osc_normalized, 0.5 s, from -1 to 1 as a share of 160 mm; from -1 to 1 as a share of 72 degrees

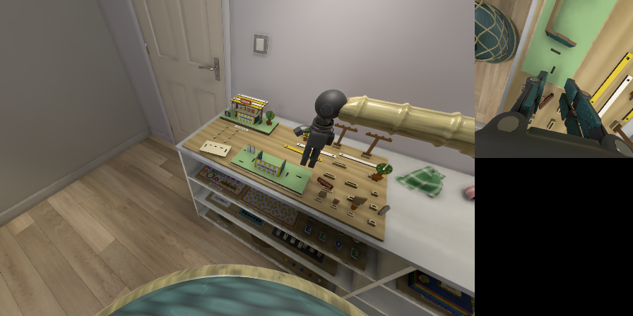R 671 -188 140, 1 0 -100, 97 -25 1, 34. Base. Head 9 44. Camera 131 11 631, 71 11 -69, 15 -99 0

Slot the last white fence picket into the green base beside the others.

[-0.391, -0.767, 0.001, 0.001, 0.002, 0.058, 0.39, 0.000, 0.000, 0.000, 0.000, 0.000]
